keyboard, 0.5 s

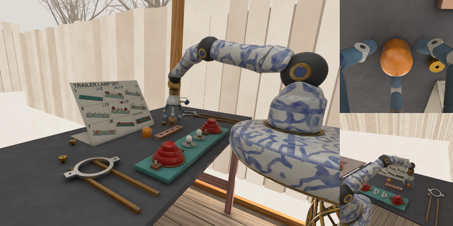R 28 290 1046, 0 100 0, -90 0 -44, 63, tips 0 -40 146, 34 19 146, -34 19 146. Base. Camera 319, 1 23 97, 100 -3 0

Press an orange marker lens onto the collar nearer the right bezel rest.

> f1 x24 thumb 0 13 0 index -11 -6 0 middle 11 -7 0
